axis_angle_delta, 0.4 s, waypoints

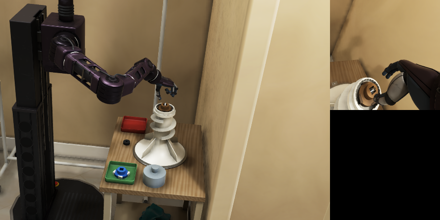R 502 -65 308, 15 8 -99, 88 44 17, 48, tips 13 9 104, 20 69 105, 6 69 105, -8 34 55, -18 33 49. Base. Camera 472 -1764 1208, 2 87 -50, 99 4 10

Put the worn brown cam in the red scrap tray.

position: 0.0 0.0 -4.4; rotation: -0.47 0.88 0.04 5.6; gripper: 4.8; thumb: 0.0 0.0 0.0; index: 0.0 0.0 0.0; middle: 0.0 0.0 0.0; ring: 0.0 0.0 0.0; little: 0.0 0.0 0.0
